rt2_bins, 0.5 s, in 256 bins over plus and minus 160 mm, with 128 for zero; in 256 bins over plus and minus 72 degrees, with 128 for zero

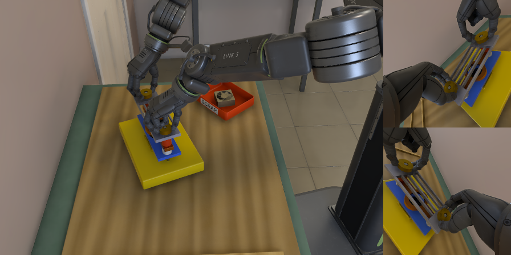R 629 -126 154, 0 0 -100, 92 39 0, 24, tips 11 21 104, 20 58 105, 5 58 105, -8 35 48, -18 34 44. L 608 25 155, 0 0 -100, -97 25 0, 24, tips 14 -22 104, 20 -58 105, 5 -58 105, -8 -35 48, -18 -34 44. Base. Camera 699 706 757, -16 -73 -66, -97 24 -3

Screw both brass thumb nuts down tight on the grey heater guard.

0 128 128 128 128 128 116 226 128 132 126 127 125 127 128 127 128 128 128 128 128 128 128 128 128 128 128 128 116 226 128 128 128 128 128 128 128 128 128 127 127 127 128 127 127 128 128 128
